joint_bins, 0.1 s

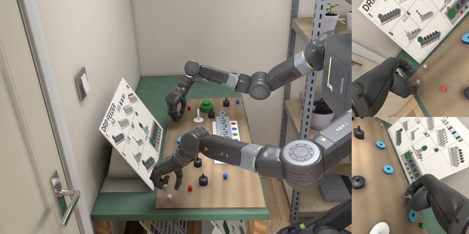R joints 49 20 -1 61 42 -82 -46, 621 -310 62, 1 0 -100, 78 63 1, 5, tips 16 35 124, 24 52 125, 7 57 125, -10 40 61, -21 40 55. L joints 74 32 -78 69 61 -52 24, 649 169 73, 0 0 -100, -95 31 0, 37, tips 15 -21 124, 24 -73 125, 6 -73 126, -10 -40 66, -22 -39 59. Torso joints 299. Base. Camera 565 1095 843, 4 -87 -49, -100 -1 -7

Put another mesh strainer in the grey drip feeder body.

114 130 133 155 127 119 143 0 128 128 128 128 128 128 128 128 128 128 128 128 128 128 127 128 128 128 128 128 128 128 99 128 128 128 128 128 128 128 128 128 128 128 128 128 128 128 128 128 128 128
